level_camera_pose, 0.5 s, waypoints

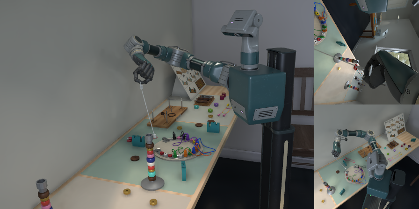R -93 341 1313, -35 69 -63, 88 1 -48, 0, tips 18 40 106, 19 51 108, 6 45 62, -10 43 55, -22 42 50. Base. Camera 699, -2 32 95, 100 6 0
R477585578465569437588501452000t500500500i500500500m500500500r500500500l500500500 B500500500

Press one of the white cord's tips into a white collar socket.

R476586573466566433589500455000t502513492i503487491r500501500l501500500
